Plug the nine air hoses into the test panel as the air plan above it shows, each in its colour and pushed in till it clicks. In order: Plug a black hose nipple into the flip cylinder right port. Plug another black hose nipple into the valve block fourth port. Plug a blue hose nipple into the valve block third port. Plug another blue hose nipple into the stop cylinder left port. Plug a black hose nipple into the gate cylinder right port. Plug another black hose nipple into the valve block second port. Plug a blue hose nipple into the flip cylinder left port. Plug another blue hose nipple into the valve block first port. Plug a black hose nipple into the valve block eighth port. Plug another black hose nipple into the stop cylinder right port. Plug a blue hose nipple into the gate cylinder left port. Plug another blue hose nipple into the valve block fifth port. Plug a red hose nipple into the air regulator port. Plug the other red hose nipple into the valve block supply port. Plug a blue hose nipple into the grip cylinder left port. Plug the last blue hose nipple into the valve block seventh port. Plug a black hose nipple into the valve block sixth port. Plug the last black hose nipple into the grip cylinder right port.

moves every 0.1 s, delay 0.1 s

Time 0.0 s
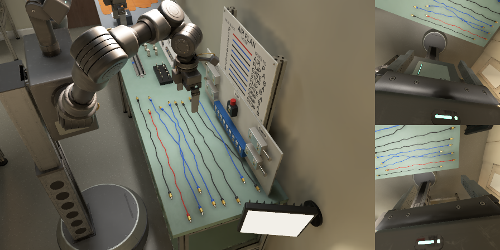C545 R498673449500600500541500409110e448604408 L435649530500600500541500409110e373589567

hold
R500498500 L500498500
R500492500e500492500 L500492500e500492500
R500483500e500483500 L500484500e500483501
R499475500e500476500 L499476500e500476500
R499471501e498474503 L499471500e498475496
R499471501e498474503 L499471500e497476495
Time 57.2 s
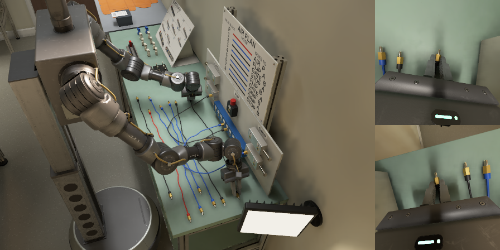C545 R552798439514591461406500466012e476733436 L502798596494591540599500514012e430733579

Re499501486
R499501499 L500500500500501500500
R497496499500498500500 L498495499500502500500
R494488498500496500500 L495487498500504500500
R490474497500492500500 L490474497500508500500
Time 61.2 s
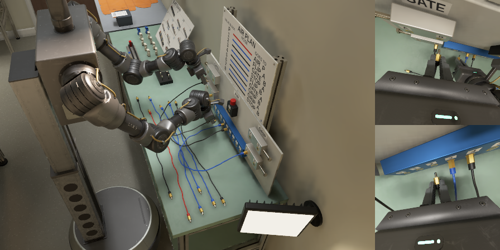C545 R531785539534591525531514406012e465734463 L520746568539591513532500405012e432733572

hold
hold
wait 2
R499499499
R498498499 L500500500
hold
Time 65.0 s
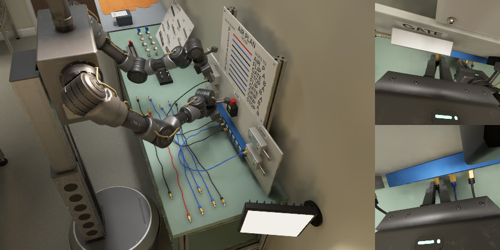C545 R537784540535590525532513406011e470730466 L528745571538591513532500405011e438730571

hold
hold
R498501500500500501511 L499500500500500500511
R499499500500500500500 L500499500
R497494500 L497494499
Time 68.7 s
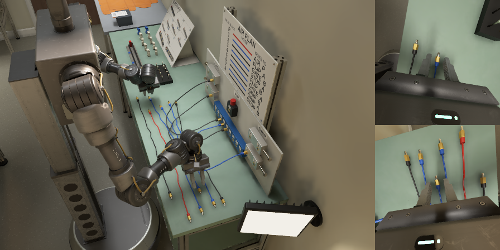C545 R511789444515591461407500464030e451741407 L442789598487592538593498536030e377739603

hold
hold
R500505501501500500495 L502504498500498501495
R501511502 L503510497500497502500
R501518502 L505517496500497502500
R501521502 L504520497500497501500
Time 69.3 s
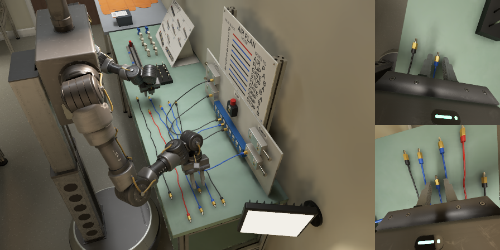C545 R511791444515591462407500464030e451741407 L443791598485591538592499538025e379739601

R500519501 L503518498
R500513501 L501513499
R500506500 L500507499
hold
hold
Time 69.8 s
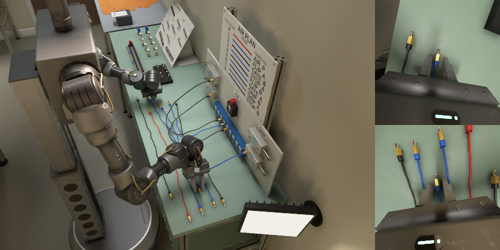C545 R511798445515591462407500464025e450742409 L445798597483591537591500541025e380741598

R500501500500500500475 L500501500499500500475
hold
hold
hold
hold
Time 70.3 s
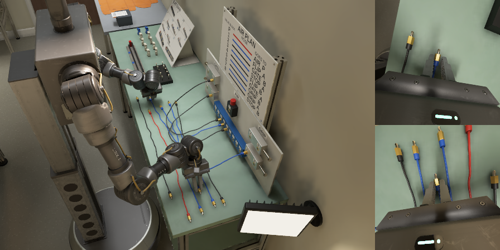C545 R511798445515591462407500464012e450742409 L445798597484592537591500541013e380741598

hold
hold
hold
R500495500500498500500 L500495500500502501500
R500487500500496500500 L500487500500504500500
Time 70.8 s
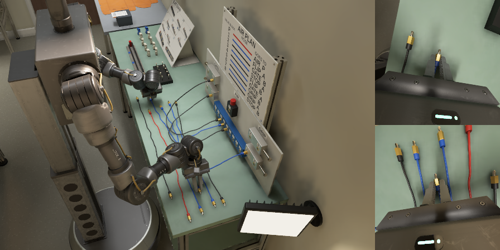C545 R511798445515591462407500464012e450742409 L445798597484592537591500541012e380741598

R500472500500492500500 L500472500500508499500
R499460501501488500500 L500460499500513497500
R497450501501484499500 L501450500500518494500
R494447502501481498500 L501448500499522492500
R487452504501477497500 L499453502500527494500
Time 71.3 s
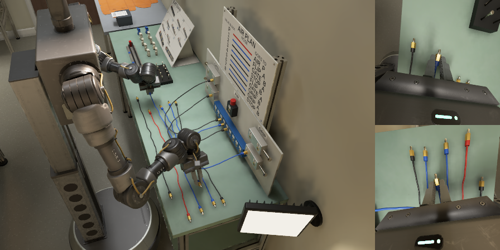C545 R511784445521592466413501450012e450740404 L445784596493592539597497525012e377738604

R477463506501474498500 L496462504502530499500
R469474508500473499500 L494473506504531504500
R466480513500473500500 L495480505504531507500
R469486525499473500500 L501485501503530506500
R474490540500474500500 L509488496501530504500
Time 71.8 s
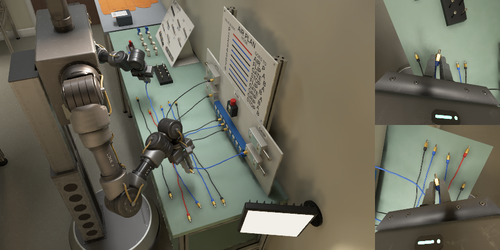C545 R500766448536591479441505419012e444738395 L443767598513591539597496477012e370732612

R484495557500477500500 L519493490500526502500
R494500568501480500500 L527498484500521501500e517508491
R500503574500482500500 L531500481500517500500e524510489
R502504576500483500500 L533501480500516500500
R501504575499485501500 L532501479500516500500
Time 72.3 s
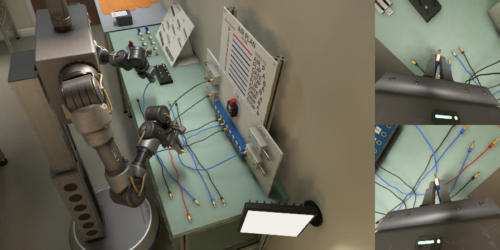C545 R492764475542591494475505403012e448742409 L452763593524591533580500440012e374734610

R501503574498486501500 L531500479500516499500
R500503574497486501500 L531500479500516499500
R502503573498485501500 L532500480499516499500
R509506569499485501500 L537500483499516499500
R518509564500485501500 L542501486498515499500
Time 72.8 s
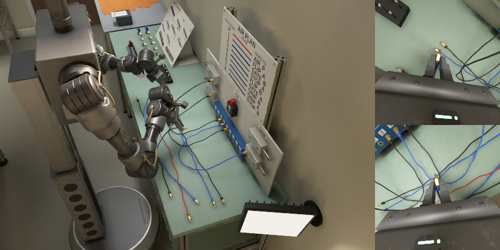C545 R492766510541591500499500400012e456743439 L468764583532591525561500421012e385740600

R528513552501486500500 L548501492497513498500
R537516543501487500500 L553500496495512497500
R543518534501488500500 L554500500494511497500
R545518530501490500500 L553501502495510497500
R542520526501491500500 L549504504496509497500
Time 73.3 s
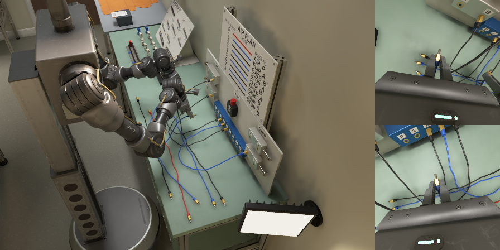C545 R506772536540591508522499402012e462737458 L491764580539592510542492410012e401746575

R538521522501493500500 L543508505496507497500
R530521515501496500500 L532513505
R523519508 L523515504
R517513504 L515512505501500500500
R513507503 L512506505
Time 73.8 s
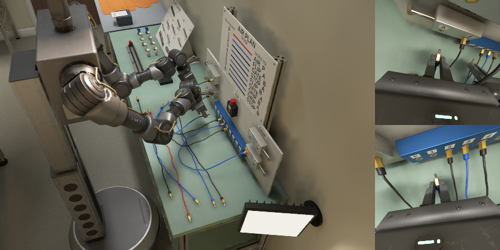C545 R522782546538592513532500405012e469730468 L510769582542591501532486406012e418743558

R511502503 L510502504
R509501502 L509501503
hold
hold
hold
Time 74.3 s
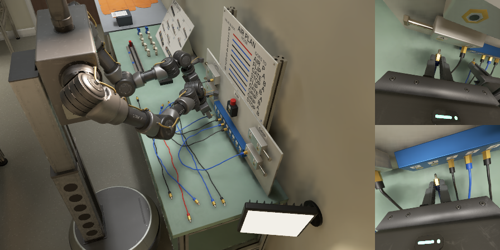C545 R527784547538591513531500405012e471727471 L515771584542591501532486406012e422741557

hold
hold
hold
L500500501
hold
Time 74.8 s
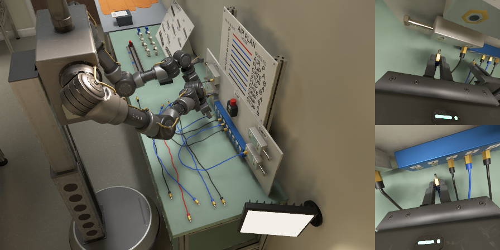C545 R527784547539591513531500405012e471727471 L515771584542591501532486406012e422741557

hold
hold
R505500500500499500500 L503500503
R510500501 L507500506499500499500
R514500501 L511499507
R513500502 L512499505
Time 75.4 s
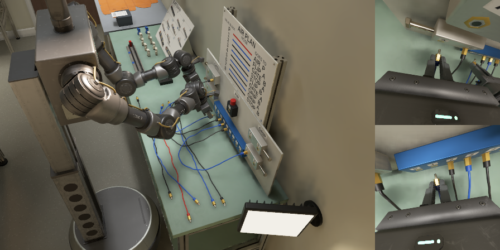C545 R529784547538591513532500405012e472726471 L516771585542591501532486406012e423740557

R511500503500500499500 L511499504
R510499503 L509500503501500499500
R509499503 L509499503
R510499502 L509499504
R509499502 L508499504
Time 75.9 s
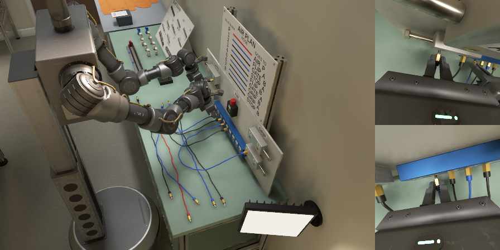C545 R533784548538591513533500405012e474722475 L520771587543590501532485406012e427738557

hold
hold
hold
hold
hold
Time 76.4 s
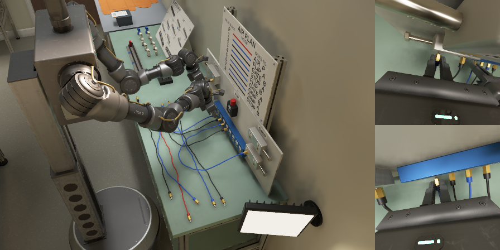C545 R534784548538592513533500405012e475721476 L521771587543590500532485406012e429737558

hold
R509500502 L507499503
R511500503501501498500 L509499503501499498500
R513500503 L511499504
R514500503 L512499504
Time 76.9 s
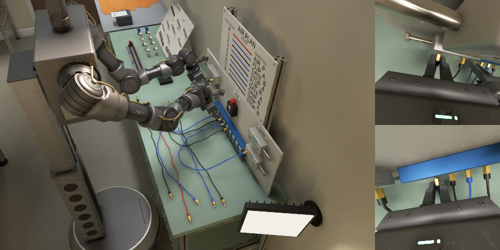C545 R534784548538592513532500405012e475721476 L521771587542591501532486406012e429737558

R513500503501500498500 L512499505
hold
R509500502 L508500503501500498500
hold
hold
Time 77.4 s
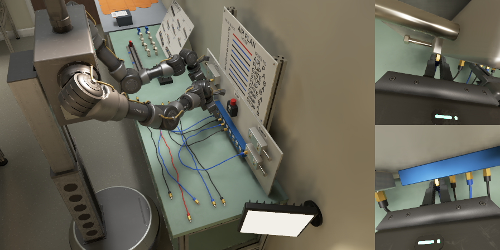C545 R535784549538591513533500405012e476720477 L522771587543590501532485406012e430736558

hold
hold
hold
hold
R503500501500500499500 L502500501500500499500
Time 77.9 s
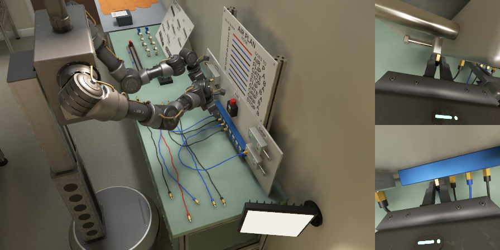C545 R535784549538591513533500405012e476720477 L522771587543590501532486406012e430736558

R498500500 L497500499500500500500
R497500499500500500500 L496500499
hold
R498500500
hold
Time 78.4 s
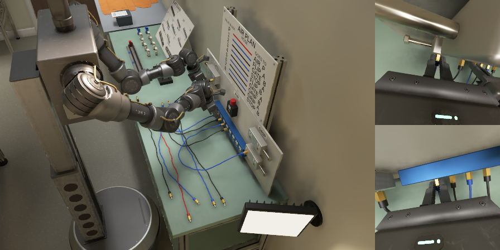C545 R535784549538591513533500405012e475721475 L522771587543590501532486406012e429737558

hold
R499500500500499500510 L498500500500500500510
R500499501 L499499500
R498494500 L496494499
R493487498500500500500 L493487498
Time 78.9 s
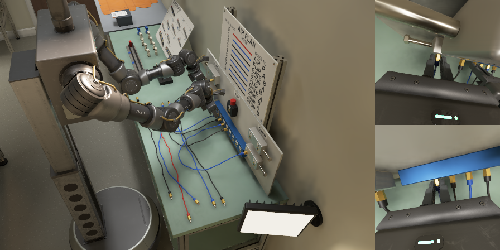C545 R535784549539591513533500406012e475721476 L522771587544590501532485406022e428737557

R484479493500502500500 L483483496501499500500
R473474487500503500500 L472482494502498501500
R458473479500505500500 L454489491504496502500
R447475472500507500500 L441497489506493503500
R443479464500510500500 L434504489506490504500
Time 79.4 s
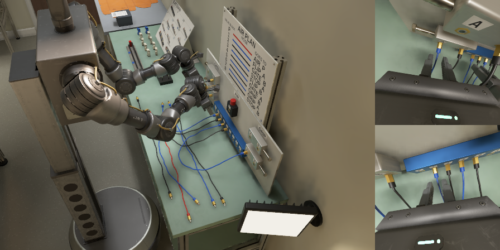C545 R526775545539591512530500405022e470729468 L512764585543590505535489407022e419742563

R449481457499513500500 L438505490506488504500
R467487444499518500500e481520462 L451507493504484503500
R488493434499521501508e487515459 L466507495503481503508
R509500427500524501500e493510457 L483506499501479502500
R519503428500524501500e498506458 L494504501500479501500
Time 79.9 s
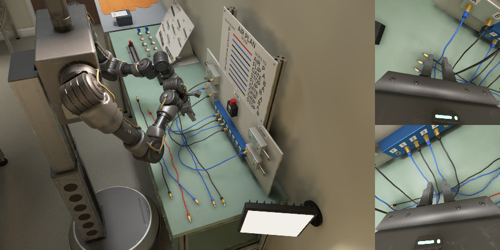C545 R506766522542591503507500400022e460740450 L486766581535591522555499417022e400741593

R524504428500524500500e499503459 L499504502499478500500
R524503429499524500500e499502461 L499503502499478500500
R524503428499524500500 L499503502499478500500
R524503428499524500500 L499503502500479501500
R523504429499523500500 L499503502500479500500
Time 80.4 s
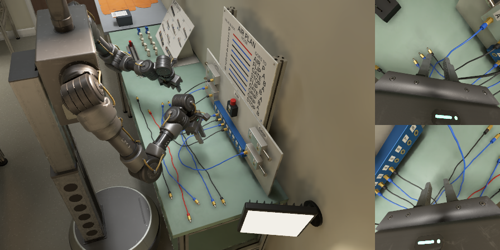C545 R517768487539591487468500405030e459742431 L484768581524591533581499442030e407736601

R523503430500523499500 L499503501499479499500
R523503430500524499500 L499504501498480497500
R522504431500524500500 L500505501498481496500
R521509437499524500500 L499509503498480497500
R518515444499524500500 L499515505498479498500
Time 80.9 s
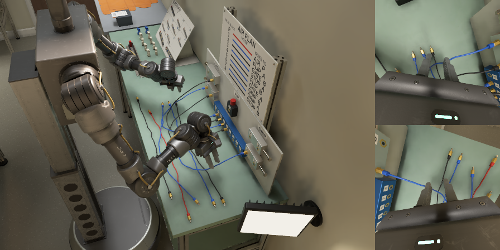C545 R529769453531591474434501425030e458741416 L483770582515591538596496473030e412734601

R515523456499523500500 L498523507499478501500
R511529467500522500500 L497530508500478504500
R508533479500520499500 L496533508501480505500
R505532486500518499500 L496532508501482504500
R503525492499513500500 L497525506501487502500
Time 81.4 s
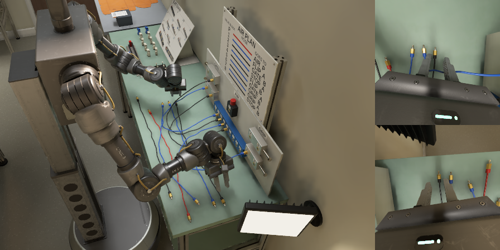C545 R536781433518591464411500455030e460739412 L482781585498592539600498509030e415735595

R501517496500509500500 L498517504500491500500
R500508499 L498509503
R499503500
L499500500
hold
